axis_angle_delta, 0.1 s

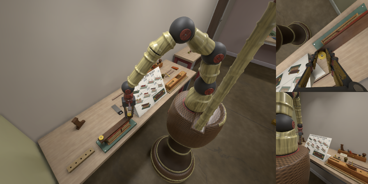R 443 280 122, 0 -1 -100, 74 67 0, 30. Base. Camera 105 758 914, 35 -63 -69, -86 -50 2

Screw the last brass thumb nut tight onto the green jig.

position: -0.1 -0.2 0.0; rotation: 0.01 -0.02 -1.00 28.0; gripper: 2.1
base: 0.0 0.0 0.0
